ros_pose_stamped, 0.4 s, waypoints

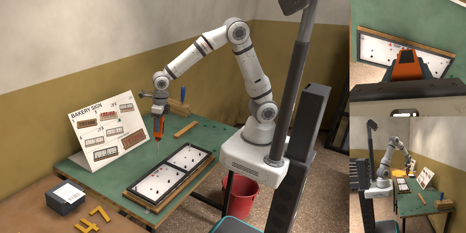R 416 339 1067, 0 1 -100, 38 -92 -1, 42. Base. Camera -340 1349 1762, 49 -74 -45, -82 -58 6
pose: {position: {x: 0.4157, y: 0.3387, z: 1.0668}, orientation: {x: -0.981, y: -0.194, z: -0.002, w: 0.004}}
gripper: {position: 0.0419}
base: {forward: 0.0000, left: 0.0000, turn_left: 0.000}

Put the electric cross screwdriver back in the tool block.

pose: {position: {x: 0.4951, y: 0.2024, z: 1.0735}, orientation: {x: -0.988, y: -0.152, z: -0.002, w: 0.001}}
gripper: {position: 0.0318}
base: {forward: -0.0001, left: 0.0001, turn_left: 0.000}
